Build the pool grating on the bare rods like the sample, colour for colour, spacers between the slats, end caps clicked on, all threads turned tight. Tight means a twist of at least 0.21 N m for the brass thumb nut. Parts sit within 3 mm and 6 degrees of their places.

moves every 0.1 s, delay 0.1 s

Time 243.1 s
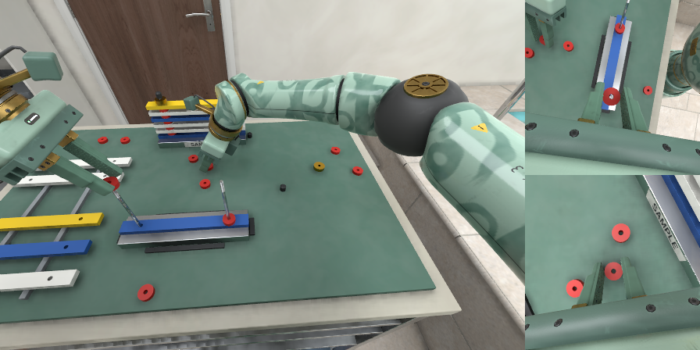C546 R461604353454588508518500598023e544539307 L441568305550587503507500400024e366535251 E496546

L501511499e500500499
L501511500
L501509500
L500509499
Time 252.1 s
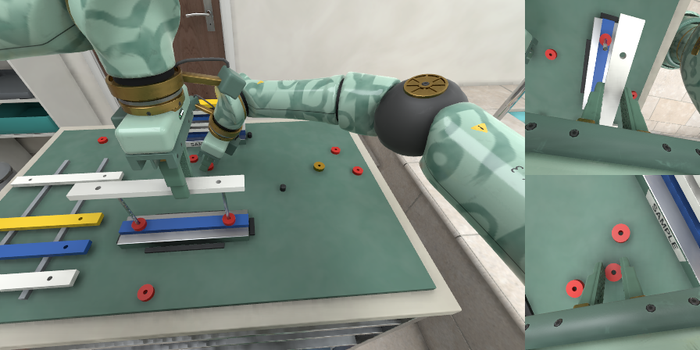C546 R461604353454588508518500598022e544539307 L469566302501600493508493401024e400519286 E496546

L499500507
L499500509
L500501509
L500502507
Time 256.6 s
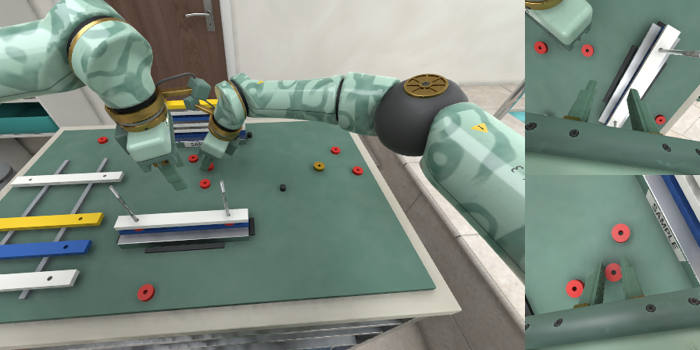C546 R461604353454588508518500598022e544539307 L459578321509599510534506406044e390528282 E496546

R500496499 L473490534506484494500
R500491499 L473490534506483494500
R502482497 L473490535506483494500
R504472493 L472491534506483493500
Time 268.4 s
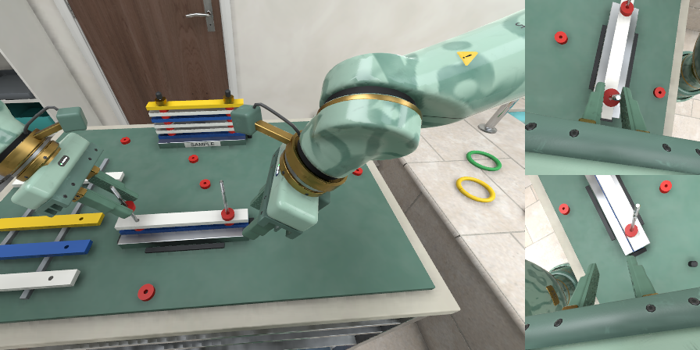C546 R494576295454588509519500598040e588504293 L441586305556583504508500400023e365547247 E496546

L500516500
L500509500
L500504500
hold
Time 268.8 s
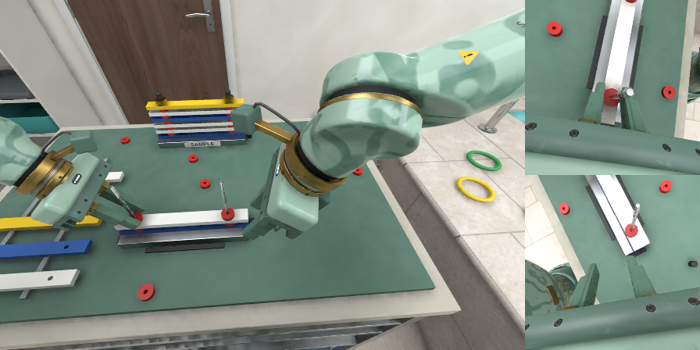C546 R494576295454588509519500598040e588504293 L441592305557582504508500400023e364548246 E496546

hold
L499500500500500500518
hold
hold
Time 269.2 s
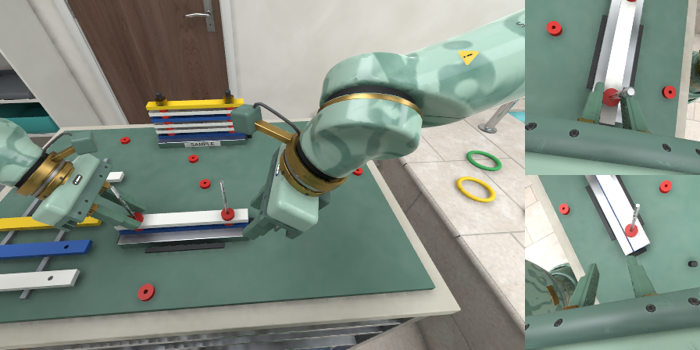C546 R494576295454588509519500598040e588504293 L441593305557582504508500400039e364549246 E496546

hold
L499497499
L496492499
L485487501500500501500
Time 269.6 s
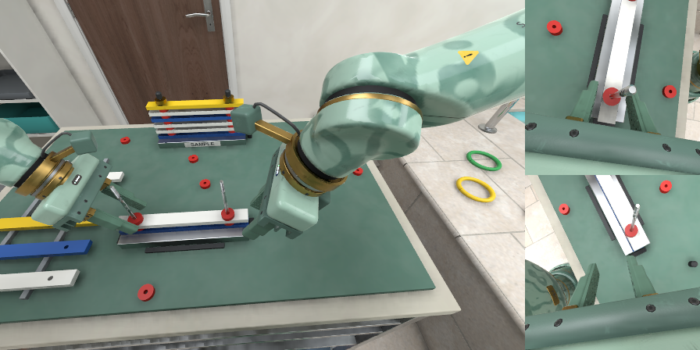C546 R494576295454588509519500598040e588504293 L441592305557582504508500400041e364548246 E496546

L471485504500500503500
L461488514500500508500
L459497527499500514500
L458502536498500518500
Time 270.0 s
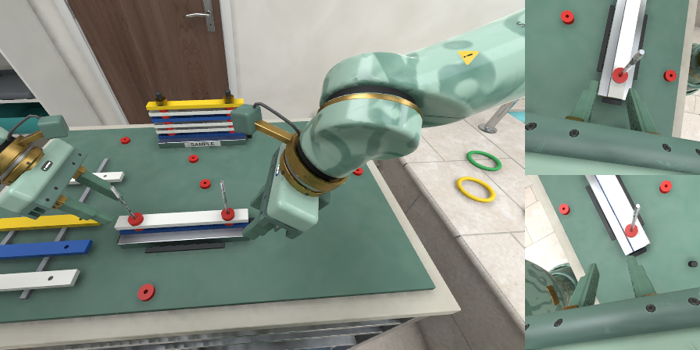C546 R494576295454588509519500598040e588504293 L429587308552585504508501400041e363546244 E496546

L458504538498500520500
L457503538499500520500
L458502538499500520500
L459503537499499520500
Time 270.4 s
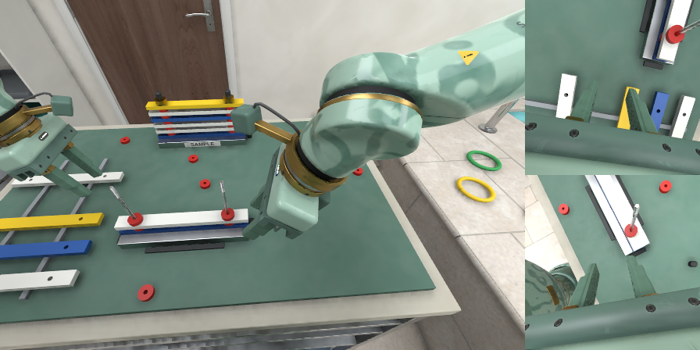C546 R494576295454588509519500598040e588504293 L411588324528596501507499400041e368543256 E496546

L462504535500499519500
L471506527500500514500
L484510514500500508500
L494510505
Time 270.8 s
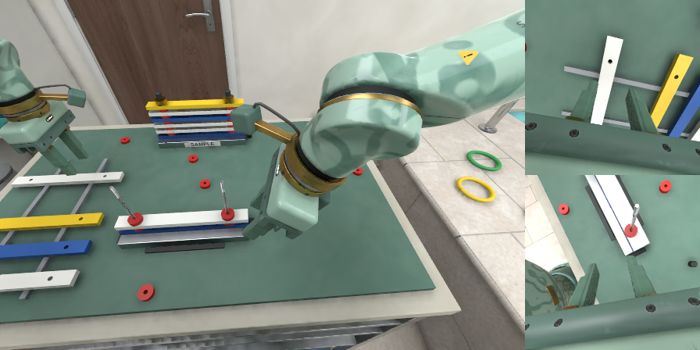C546 R494576295454588509519500598040e588504293 L395590338504600500508499400041e375539268 E496546

L499506501501500502500
hold
hold
hold
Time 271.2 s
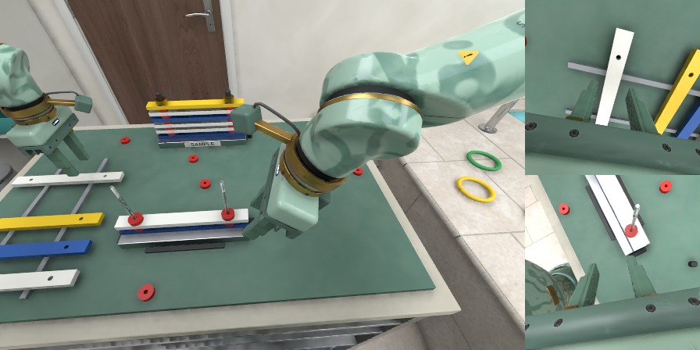C546 R494576295454588509519500598040e588504293 L393593339500600500508500400041e376540269 E496546

L497505499
L495510499
L494515499
L494517500
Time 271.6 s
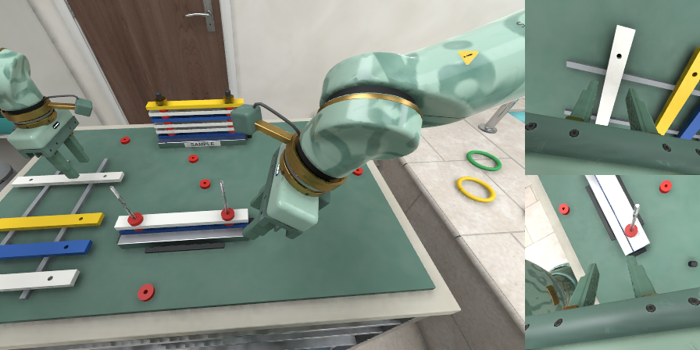C546 R494576295454588509519500598040e588504293 L392596339500600500508500400041e375542268 E496546

L496515500
L498513499
L499509499
L500504499
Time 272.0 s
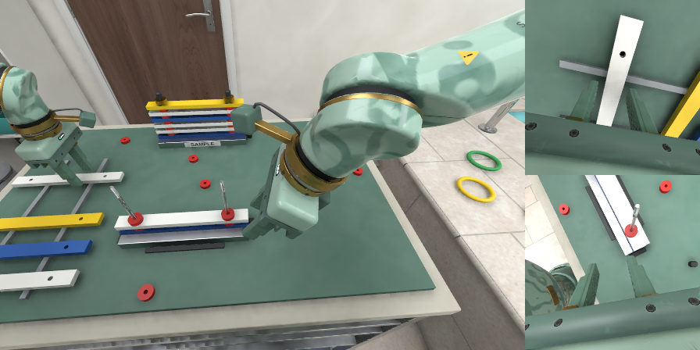C546 R494576295454588509519500598040e588504293 L390603339500600500508500400041e375544268 E496546

hold
L500500500
L500500500500500500474
hold
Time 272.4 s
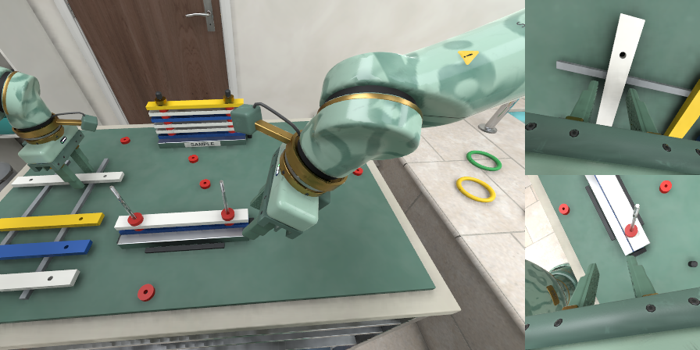C546 R494576295454588509519500598040e588504293 L390604339500600500508500400041e375545268 E496546

hold
hold
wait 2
R498496504500501501500 L500493499
R495490511 L502485498
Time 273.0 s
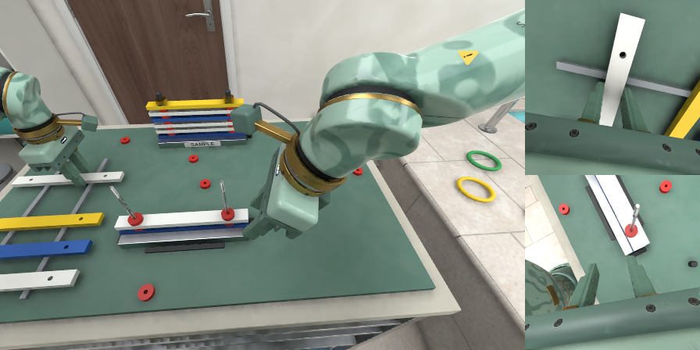C546 R494576295454588509519500598040e588504293 L390604339500600500508500400024e375544268 E496546

R490481520501502502500 L508475495
R486474529501503503500 L515466492499500500500
R483471537502504504500 L522460489
R480472543502505505500 L528457486499500500500
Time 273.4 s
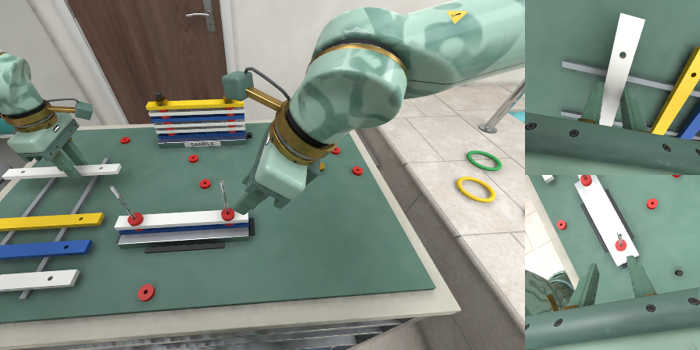C546 R489567306451587511522500597040e586504294 L395592337500600500508500400024e375538267 E496546

R478478546502505505500 L530456485498500500500
R477485548502505504500e478504510 L531457484
R477494550502505504500e475508512 L535462483
R477502551502505505500e474514514 L539467481499501500500
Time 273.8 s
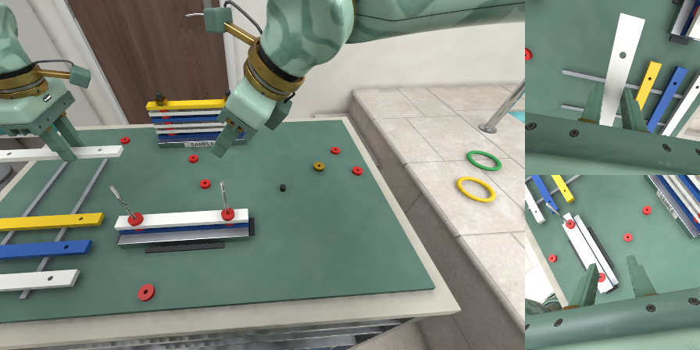C546 R480559323447584516528500596040e579505297 L406575332500600499508499400024e376531267 E496546

R478512548502505505500 L543475479498501500500
R480521545503506505500 L547483477498500499500
R481531541503506505500 L549491476
R483537536502505505500 L549497476
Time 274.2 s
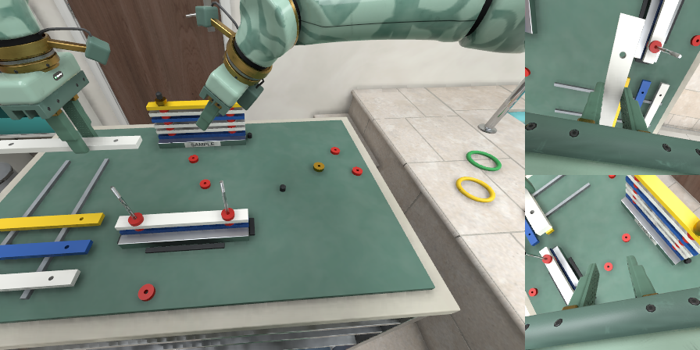C546 R470564345443579522536500593040e567513303 L425564323500600497507497400024e379526271 E496546

R485537531502504504500 L550500476498500500500
R488534527502504504500 L550501476
R491525520502503503500 L551503476498500499500
R495515511502502502500 L550503476
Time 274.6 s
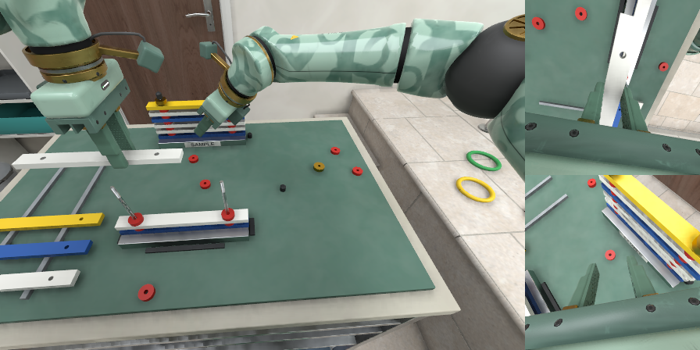C546 R463581360440575527542501591040e557529308 L449564312499600495508495400024e389527281 E496546

R498507505 L545503478
L539503481
L526505487499500499500
L514506493
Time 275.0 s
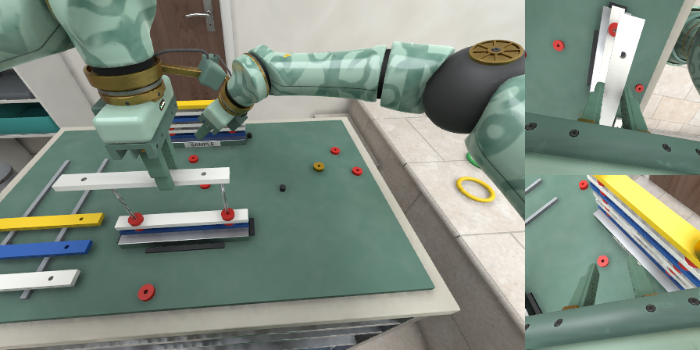C546 R462584362439574529543500590040e556531308 L467565303500600494508494400024e400529288 E496546

L506504497
hold
hold
hold
